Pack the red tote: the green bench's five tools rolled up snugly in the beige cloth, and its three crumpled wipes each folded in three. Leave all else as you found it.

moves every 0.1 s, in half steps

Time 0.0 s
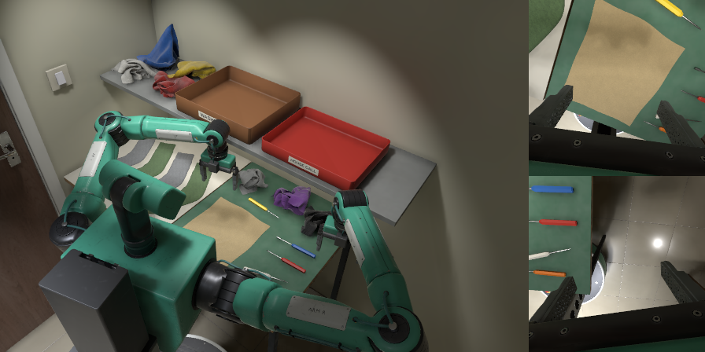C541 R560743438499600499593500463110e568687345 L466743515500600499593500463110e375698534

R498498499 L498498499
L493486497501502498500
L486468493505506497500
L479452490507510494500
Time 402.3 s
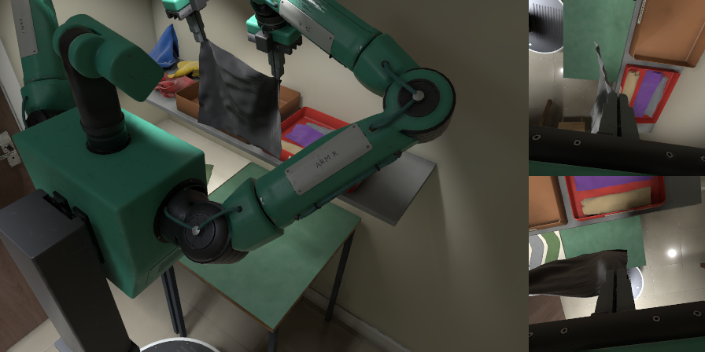C541 R509608464514597519579500439002e560582385 L461604500522597511557477579002e359567511

R499472496e504466501 L498472499e503464503
R497478497e502476501 L498478499e503474503
R498482499e500486502 L498484499e505484503
L500488498
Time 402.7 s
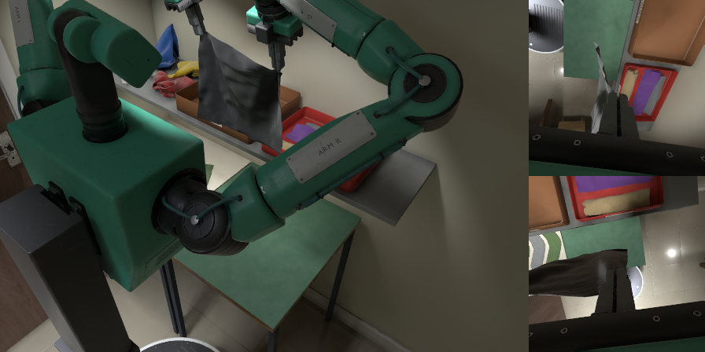C541 R509604464514597519579500439002e560576385 L461600500522597511557478579002e358562511

hold
hold
L497498497
hold
hold
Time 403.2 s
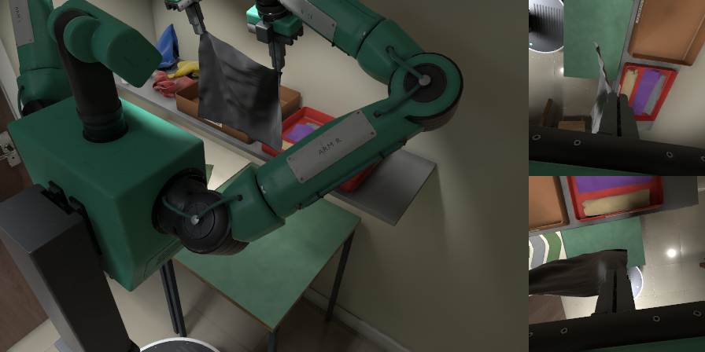C541 R509604464514597519579500439002e560576385 L461600500522597511557477579002e358561511

hold
hold
R515502494 L517502494
R535506492502500500500 L535508492502500500500
R547508489 L547510491
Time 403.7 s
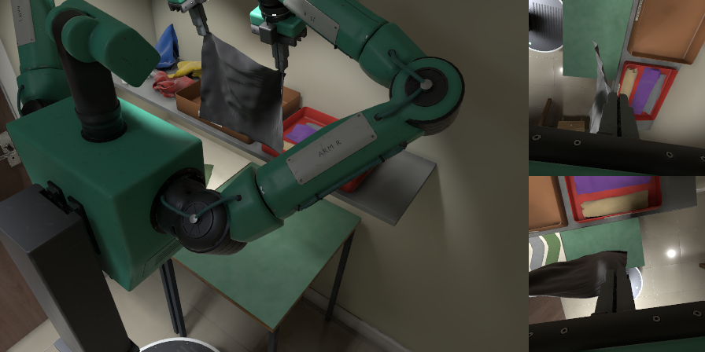C541 R512605463514597519579500439002e562578383 L465601500523597512557477579002e362560511

R551510490 L551510490502500500500
R550510492501500498500 L552512492
R549510497 L551512496503500497500e551488496
R549510499 L549512501e550490494
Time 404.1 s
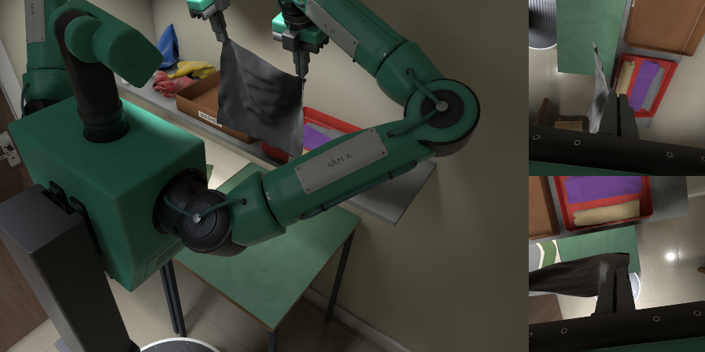C541 R524608462515597520579500439002e566583378 L477604499523597513557476578002e373558510

R549512501 L552514502e553494498
R552512504501500498500 L555516506501498498500
R555512508 L556516510503498497500
R554516512e510520489 L553516514503500497500
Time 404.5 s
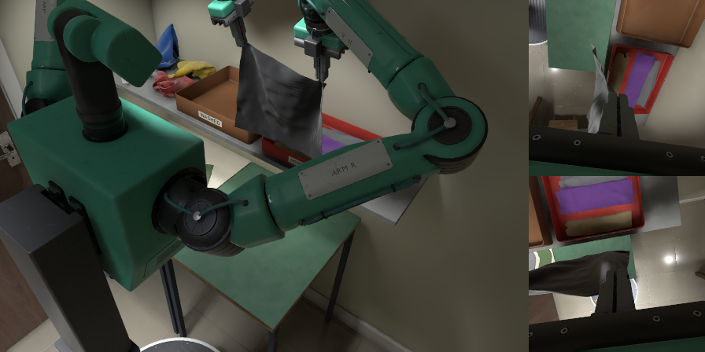C541 R536611463516597520579500439002e569588375 L489608501524596515556474579002e384557510

R551516515e509516494 L550516519503500497500
R550512519501500498500e508516500 L549516525503500497500
R547514526503498497500e508516506 L548516530503500497500
R549516534 L550516538503500495500
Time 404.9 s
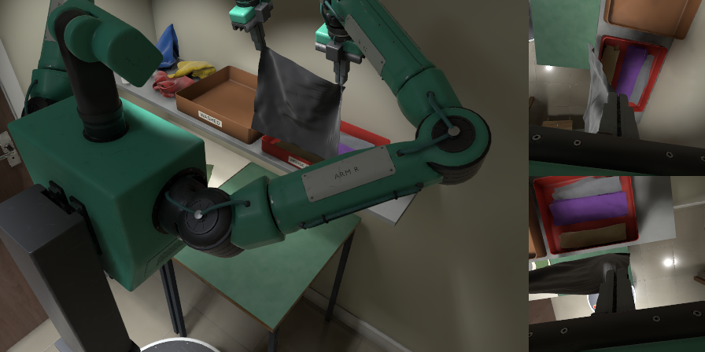C541 R548615468516596521580500440002e571592374 L501612506525595517556472578002e395559511

R552514539501500498500 L551518543503500495500
R552516545 L551518550503498497500
R548516548501500498500 L550518554503498497500
R546516549503500497500 L548518555505500497500e546524506
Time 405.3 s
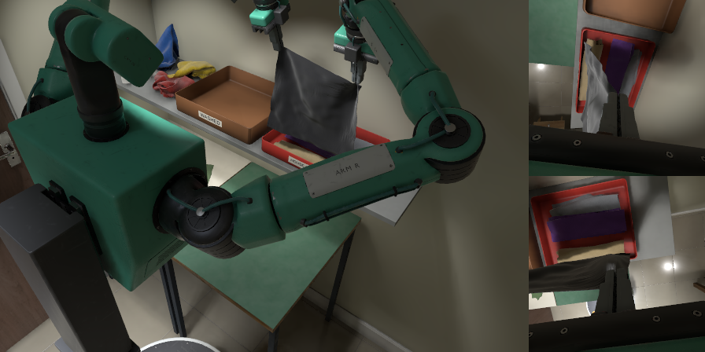C541 R560619478517596522580500440002e572595379 L513616517526595519555469578002e405564513

R544514549 L545516553505500495500e546524504
R542516548 L542516550
R540516548503500497500e497506538 L539516551503500497500
R538518549e495504538 L537518553505500497500
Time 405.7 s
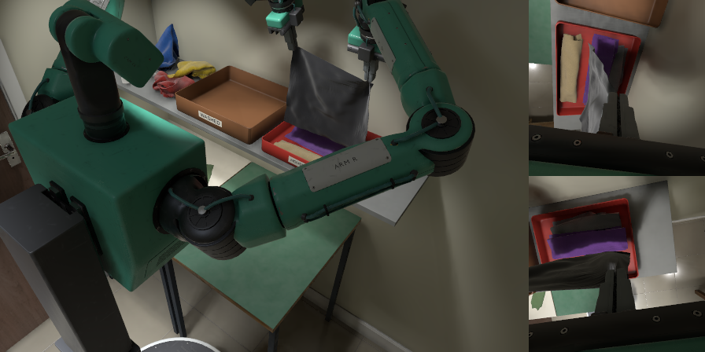C541 R571623489518596523580500440002e571597386 L524620529528594521554466577002e414569514

R536516549503500497500 L537518551
R534516548 L534518549503500497500
R531516546503500497500 L532516550503498497500
R529516543 L529516546503498497500
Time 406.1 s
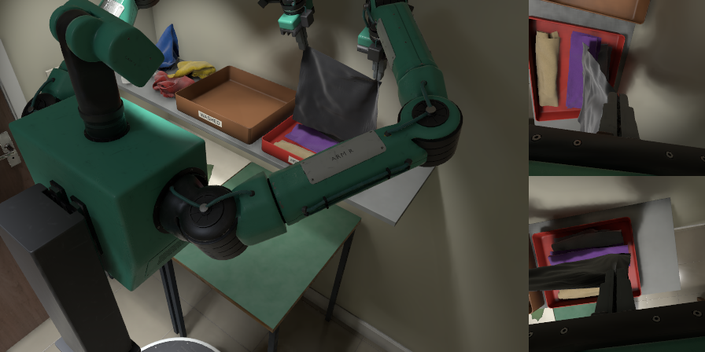C541 R579627500519595525580500440002e570599395 L533625540530593524553463576002e423576515

R526518541 L527516543503500497500
R526516539501500498500 L526518541503500497500
R523518538503500497500 L526518539503500497500
R522518534 L523518536503500497500
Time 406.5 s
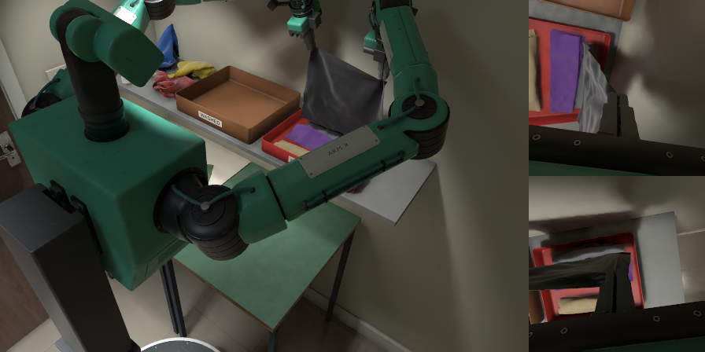C541 R586632509520594526580500440002e569601403 L540629549531592525553461576002e430583516

R521516530 L520518532503498495500
R519516526501500498500 L519518528503498495500
R516514523 L516514525503500497500
R507508513501500498500 L508508515
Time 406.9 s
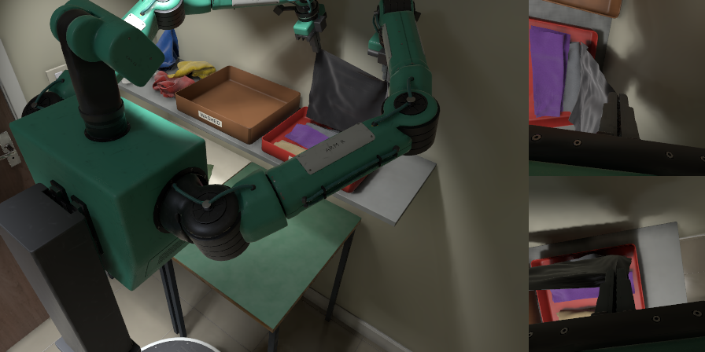C541 R591636515520594527580500440002e567603409 L545634556533590527552459575002e436589516

L499500504502500500500
hold
L493496496
hold
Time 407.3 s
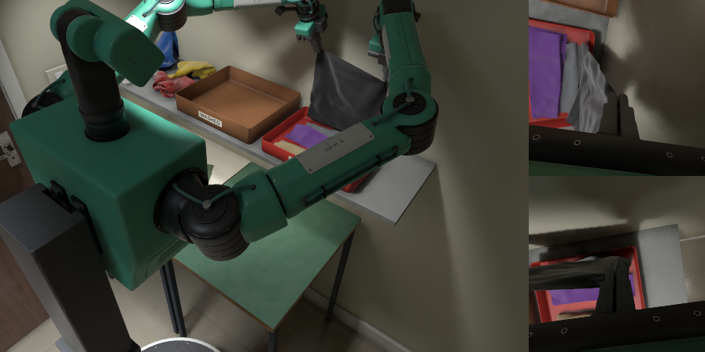C541 R591637516521594528580500440002e567604409 L545634557533590528552458575002e436589515

hold
R495498503 L494500501
L492498502
R494498501 L490498502
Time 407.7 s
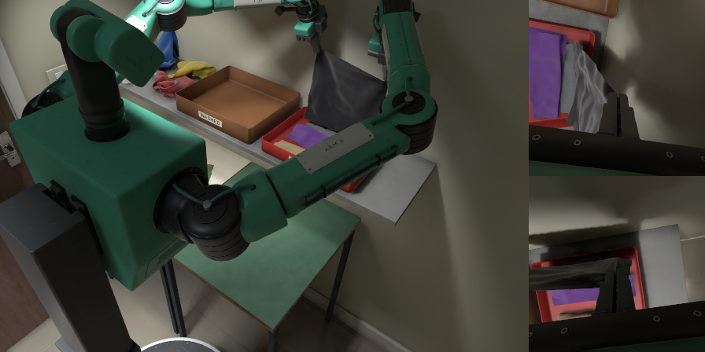C541 R591637516521594528580500440002e567604409 L545634557533590528552458575002e436589516

hold
hold
hold
hold
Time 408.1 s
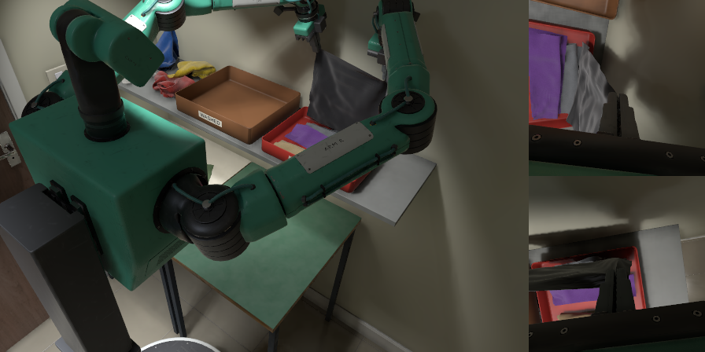C541 R591637516521594528580500440002e567604409 L544634557533590528552458575002e436589516

hold
L496498499
hold
hold
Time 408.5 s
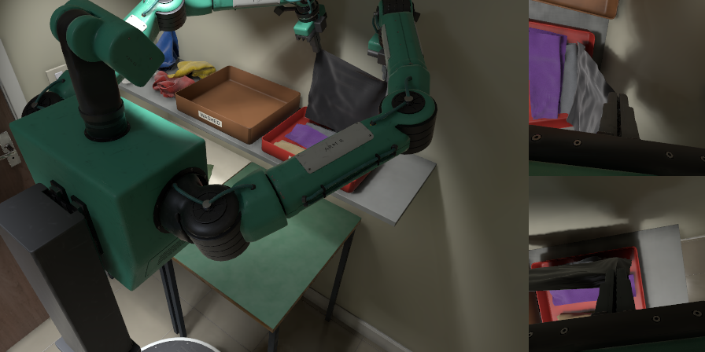C541 R591637516521594528580500440002e567604409 L545634557533590528552458575002e436589516

hold
hold
hold
hold
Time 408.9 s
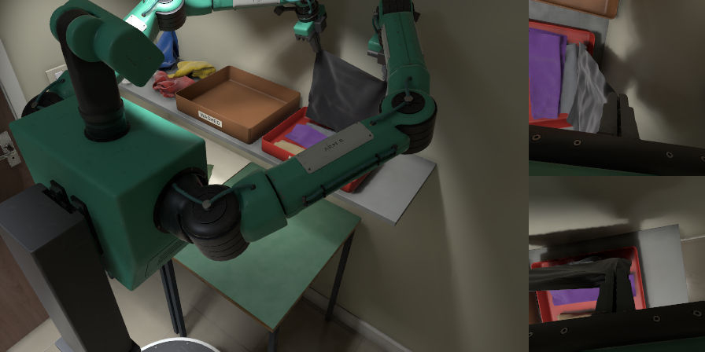C541 R591637516521594528580500440002e567604409 L545634557533590528552458575002e436589516

hold
hold
hold
R495508497 L490506492
R495518497498500500500 L487514487500500502500
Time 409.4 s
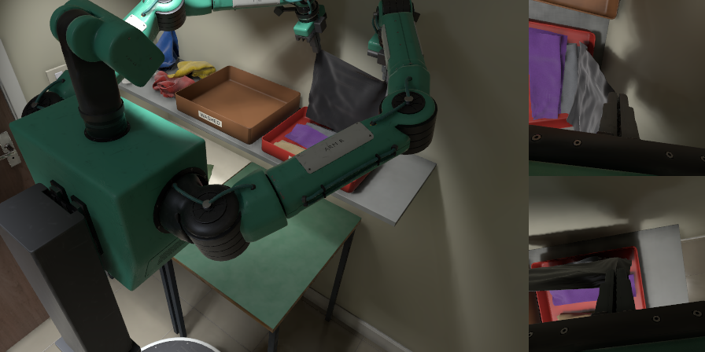C541 R591638516521594528580500440002e567604409 L544635557533590528552458575002e435589516

R495524497497500503500 L484518485
R493524496497500503500 L482520484499500504500e498500500
R487524489495500503500 L479522480495500505500
R480524478495500503500 L480524476491500506500
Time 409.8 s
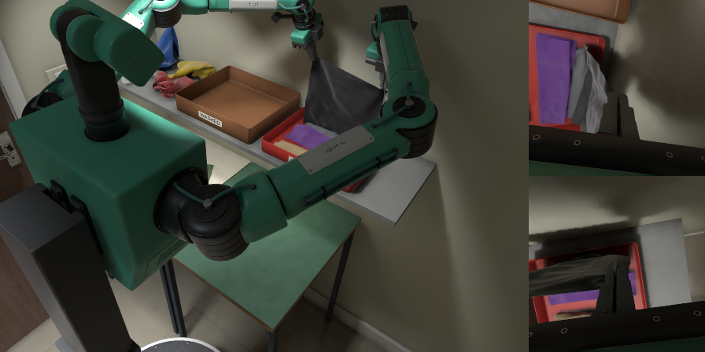C541 R590643515519595525580500439002e568606409 L541640553530592527553461575002e433587517

R477524473495500503500 L478526474490502509500
R477524473495500503500 L477526473490502509500
R478526474495500505500 L475526473491502506500
R478526476495500505500e505510488 L476528475491500506500
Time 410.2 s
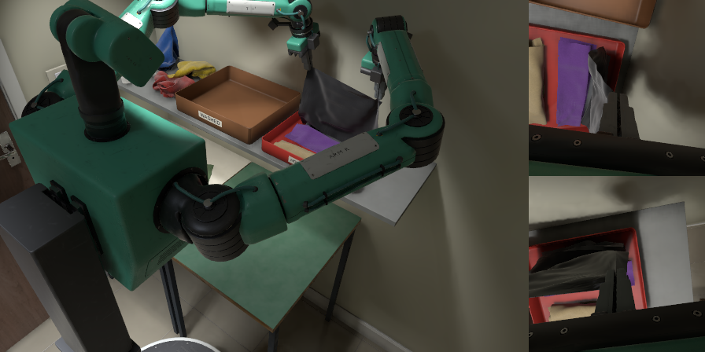C541 R586649509516596521579500439002e570609405 L537646548525595519556469577002e431588519

R478526476495500503500e504506491 L476528475491500506500
R478524476495500503500 L475526473491502506500
R478522476495498503500 L475524473491502506500
R480522476497500503500 L476522475491500506500
